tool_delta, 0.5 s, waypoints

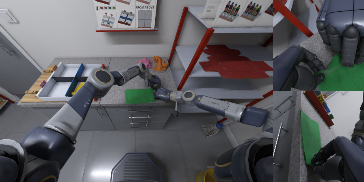R 146 604 407, -15 89 42, -90 -30 31, 0, tips 15 38 125, 25 52 126, 5 55 126, -10 43 56, -22 42 51. L 140 608 494, 5 100 1, -98 5 -17, 0, tips 16 -41 123, 24 -56 125, 6 -56 124, -10 -43 56, -22 -42 51. Base. Head 0 52. Camera 633, 0 79 61, 100 0 0

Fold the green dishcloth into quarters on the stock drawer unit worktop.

R497498501502499498499t503526489i496488495m500488494r500500500l501499501 L498498501500500498500t501486494i498510496m500507497r500500500l501501501
